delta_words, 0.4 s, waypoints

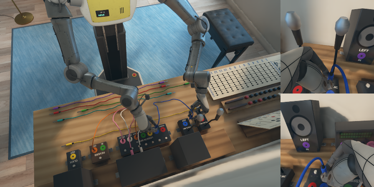R 118 930 281, 62 79 4, 8 -2 -100, 0, tips 17 40 134, 17 64 135, 7 48 67, -11 47 60. L 335 932 344, -48 77 -42, -62 4 78, 1, tips 16 -38 135, 17 -62 136, 7 -48 68, -11 -46 60. Base. Camera 1074, 3 88 47, 100 -4 0

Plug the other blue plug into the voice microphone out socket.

R left 1 down 2 near 1 tipaway 0t502516494i503482493m500500500r500500500 L down 1 tipaway 0 close 1t504490497i501509497m500500500r500501501 B500500500
